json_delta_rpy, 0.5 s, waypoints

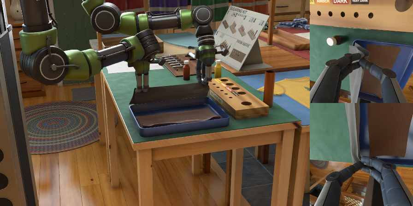R 359 103 914, -4 30 -95, 10 -95 -31, 0, tips 0 -5 141, 12 8 145, -12 6 144. L 599 129 914, -2 19 -98, 11 -98 -19, 0, tips 0 3 141, 12 -9 144, -12 -8 144. Base. Camera 255 -1268 1389, 10 93 -36, 99 -12 -3

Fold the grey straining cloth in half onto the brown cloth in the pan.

{"right": {"position": {"x": 6.2, "y": -31.0, "z": -20.0}, "rotation": {"roll": -0.3, "pitch": 0.0, "yaw": 0.0}, "thumb": {"thumb_x": 0.0, "thumb_y": 17.7, "thumb_z": -10.3}, "index": {"index_x": 0.0, "index_y": -17.7, "index_z": -8.9}, "middle": {"middle_x": 0.0, "middle_y": -15.3, "middle_z": -7.4}}, "left": {"position": {"x": 6.2, "y": -31.0, "z": -20.0}, "rotation": {"roll": 1.5, "pitch": 0.0, "yaw": 0.0}, "thumb": {"thumb_x": 0.0, "thumb_y": -16.3, "thumb_z": -9.7}, "index": {"index_x": 0.0, "index_y": 15.2, "index_z": -7.4}, "middle": {"middle_x": 0.0, "middle_y": 16.8, "middle_z": -8.0}}, "base": {"forward": -0.1, "left": 0.3, "turn_left": 0.0}}
